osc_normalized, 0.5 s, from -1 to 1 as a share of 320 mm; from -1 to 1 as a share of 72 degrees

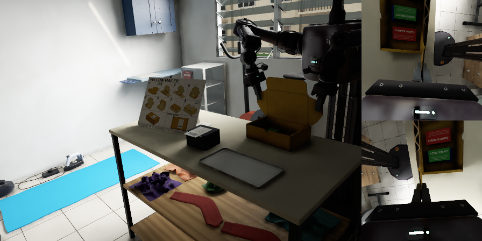R 404 -141 969, -15 24 -96, 98 15 -12, 2. L 359 157 968, -8 -27 -96, -98 -14 12, 2. Base. Camera 1369 873 1337, -42 -85 -32, -88 47 -9

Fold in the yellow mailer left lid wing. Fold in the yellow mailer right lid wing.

[0.053, 0.020, -0.008, 0.036, 0.007, 0.319, 1.00, 0.056, -0.003, -0.007, -0.037, -0.006, -0.321, 1.00, 0.000, 0.000, 0.000]
